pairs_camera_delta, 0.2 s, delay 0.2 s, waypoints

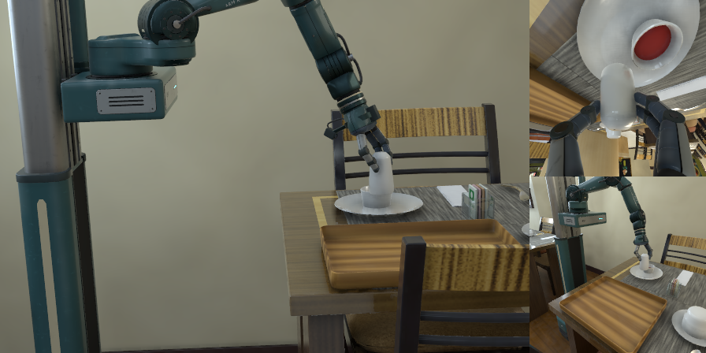R 241 -27 1797, 42 91 -2, 49 -21 84, 37, tips 0 -26 122, 10 26 123, -10 25 123. Camera 495, -4 -97 -22

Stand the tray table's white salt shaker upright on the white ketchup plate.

position x=+0 y=+3 z=+1 grip=-14 thumb thumb_x=+0 thumb_y=+16 thumb_z=-5 index index_x=+0 index_y=-13 index_z=-3 middle middle_x=+0 middle_y=-12 middle_z=-3
